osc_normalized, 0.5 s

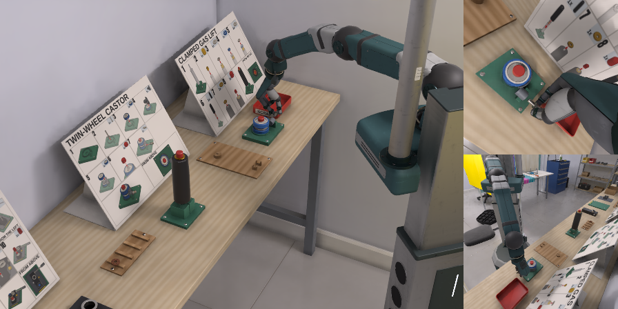R 680 227 51, -27 -41 -87, 59 64 -49, 0, tips 15 36 124, 16 56 126, 6 45 63. Base. Camera -1292 923 1374, 78 -21 -59, -27 -96 -1

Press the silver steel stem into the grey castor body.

[0.004, -0.003, -0.072, 0.000, 0.000, 0.000, 1.00, 0.000, -0.039, 0.012, -0.005, 0.034, 0.010, 0.000, -0.007, 0.019, 0.000, 0.000, 0.000]
